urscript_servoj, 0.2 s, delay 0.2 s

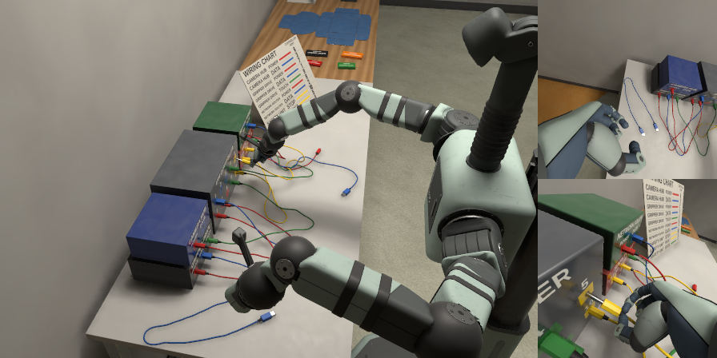R joints 100 20 38 57 53 2 59, 666 -343 887, 49 18 -85, -4 -97 -23, 0, tips 13 30 91, 17 43 92, 6 37 53, -8 36 47. L joints 151 63 43 91 67 -42 1, 478 316 1151, -11 -84 -53, -64 -35 69, 15, tips 14 -20 90, 14 -58 92, 5 -36 63, -8 -34 55. Torso joints 762. Base. Camera 314 839 1867, 18 -74 -65, -97 -23 -1
servoj([1.7434, 0.3514, 0.6562, 0.9971, 0.9243, 0.0370, 1.0335]) # right
rq_move(255) # right
set_thumb([0.013, 0.030, 0.091]) # right
set_index([0.017, 0.043, 0.092]) # right
set_middle([0.006, 0.037, 0.053]) # right
set_ring([-0.008, 0.036, 0.047]) # right
servoj([2.6268, 1.1066, 0.7485, 1.5884, 1.1636, -0.7335, 0.0180]) # left
rq_move(209) # left
set_thumb([0.014, -0.020, 0.090]) # left
set_index([0.014, -0.058, 0.092]) # left
set_middle([0.005, -0.036, 0.063]) # left
set_ring([-0.008, -0.034, 0.055]) # left
set_torso([0.762])
set_base([0.000, 0.000, 0.0000])

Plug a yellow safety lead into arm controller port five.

servoj([1.7792, 0.3658, 0.6643, 1.0459, 0.9372, 0.0598, 1.0536]) # right
set_thumb([0.015, 0.036, 0.088]) # right
set_index([0.017, 0.038, 0.089]) # right
set_ring([-0.008, 0.036, 0.048]) # right
rq_move(210) # left
set_ring([-0.009, -0.034, 0.055]) # left
set_base([0.000, 0.000, 0.0002])
